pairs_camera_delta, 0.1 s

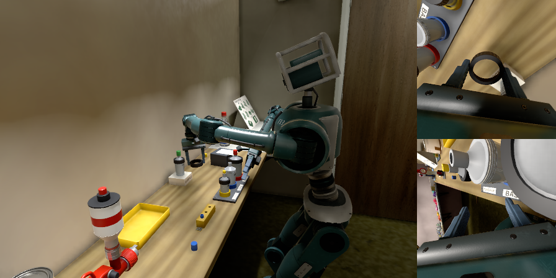R 176 169 1264, -44 76 -49, 2 55 84, 71. L -60 111 1283, 12 94 31, -99 14 -3, 63. Base. Camera 606, -5 -96 -28

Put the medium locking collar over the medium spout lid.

R: position x=+7 y=+13 z=+13 rotation rx=+3.6 ry=-8.0 rz=+11.6 | L: position x=+24 y=-27 z=-10 rotation rx=-2.6 ry=-21.7 rz=-8.9 grip=-3 | base forward=+0 left=+0 turn_left=+0.0
